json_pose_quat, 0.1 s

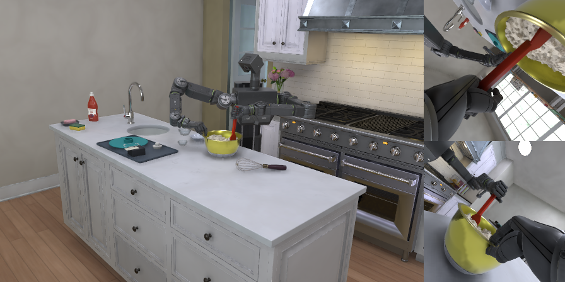R 374 -386 110, 30 53 -79, 39 69 61, 0, tips 13 31 104, 19 40 105, 6 43 104, -8 37 47, -18 35 42. L 435 -237 235, 79 -61 -2, 61 79 5, 0, tips 29 -55 86, 18 -35 54, 4 -34 54, -8 -31 49, -19 -31 45. Base. Camera 2445 -728 711, -94 17 -29, 18 98 2
{"right": {"position": [0.374, -0.386, 0.110], "rotation": [0.083, 0.239, 0.916, 0.313], "gripper": 0.000, "thumb": [0.013, 0.031, 0.104], "index": [0.019, 0.040, 0.105], "middle": [0.006, 0.043, 0.104], "ring": [-0.008, 0.037, 0.047], "little": [-0.018, 0.035, 0.042]}, "left": {"position": [0.435, -0.237, 0.235], "rotation": [0.667, 0.248, 0.670, -0.211], "gripper": 0.000, "thumb": [0.029, -0.055, 0.086], "index": [0.018, -0.035, 0.054], "middle": [0.004, -0.034, 0.054], "ring": [-0.008, -0.031, 0.049], "little": [-0.019, -0.031, 0.045]}, "base": [0.000, 0.000, 0.000]}

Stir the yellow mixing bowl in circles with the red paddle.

{"right": {"position": [0.374, -0.386, 0.111], "rotation": [0.083, 0.240, 0.915, 0.315], "thumb": [0.023, 0.061, 0.087], "index": [0.014, 0.022, 0.093], "middle": [0.003, 0.029, 0.094]}, "left": {"position": [0.396, -0.282, 0.233], "rotation": [0.661, 0.256, 0.672, -0.215], "index": [0.017, -0.035, 0.052], "middle": [0.005, -0.035, 0.053], "ring": [-0.008, -0.033, 0.048], "little": [-0.020, -0.035, 0.041]}}
